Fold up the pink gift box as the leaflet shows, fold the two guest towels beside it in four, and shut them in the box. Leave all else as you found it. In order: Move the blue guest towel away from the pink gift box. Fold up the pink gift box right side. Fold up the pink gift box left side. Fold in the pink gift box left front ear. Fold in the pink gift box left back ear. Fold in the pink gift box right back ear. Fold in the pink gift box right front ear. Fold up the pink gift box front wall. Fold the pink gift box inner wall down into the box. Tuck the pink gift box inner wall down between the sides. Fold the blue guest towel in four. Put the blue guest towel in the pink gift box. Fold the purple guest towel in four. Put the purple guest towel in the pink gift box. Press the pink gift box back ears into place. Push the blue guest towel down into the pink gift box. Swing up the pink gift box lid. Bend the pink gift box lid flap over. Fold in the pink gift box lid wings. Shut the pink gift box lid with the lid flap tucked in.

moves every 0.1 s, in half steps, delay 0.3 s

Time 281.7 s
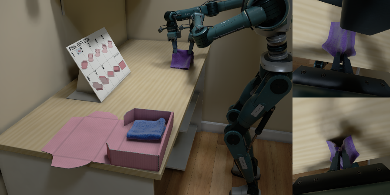C526 R542634694516598494530500595009e600577731 L563633688483598506530500595009e566590610

R510464445495498501500 L510464448495498501500e471446459
R510464445495498501500 L511464446e473438460
R511464446496498500500 L511466446496498500500e477442461
R511464446496498500500 L511466446495498501500e482446461
R510466445495498501500 L510464445493498500500e487452464
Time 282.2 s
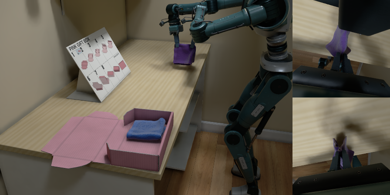C526 R545624684516598492529503596009e598574729 L565623678482598503529502596009e560579602

R510466445495498501500 L509464447493498500500e488446465
R509476442495498501500 L508476444e492452458
R506488440 L506488440495498501500e497472451
R502492438495500501500 L504494439495498501500e501490452
R505494438495500501500 L504494439495498501500e502490450
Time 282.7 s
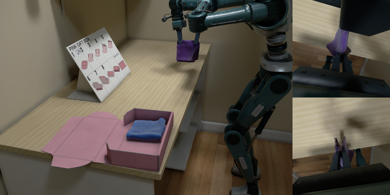C526 R547615670515598489527507596009e595572723 L567614664481598498528507596009e556566592

R504494439495500501500 L504494439496500500500e504474446
R504494439495498501500 L504492439495500501500e506466452
R504494439495498501500 L504492439493498500500e507474450
R504494439495498501500 L504494439
R502490438495500501500 L504492439495500501500
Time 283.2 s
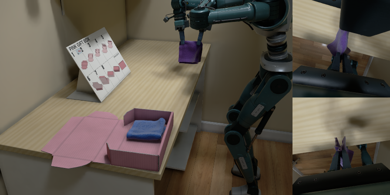C526 R548612654514598485527511596009e593571713 L569612648480598495527511596009e557560578

R505494438496500502500 L504494439495500501500
R505494438496500502500 L504494439495498501500
R503494444495498501500 L503494444495498501500
R501496463 L503496464
R501498487
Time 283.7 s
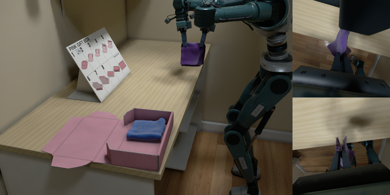C526 R549611638513597481526515595009e591570701 L570610632479597490526515595009e561558564

R500500500499500502500
hold
R500500500
hold
hold
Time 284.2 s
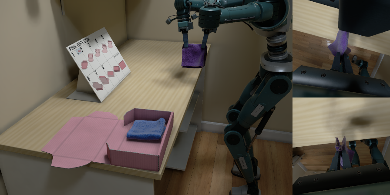C526 R549610631512597479525518595008e591569698 L570609626479597488525517595009e563558560

hold
hold
hold
hold
hold
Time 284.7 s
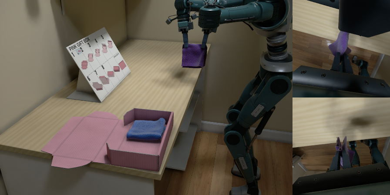C526 R549610631512597479525518595008e591569698 L570609626479597488525517595009e563558560

hold
hold
hold
hold
hold
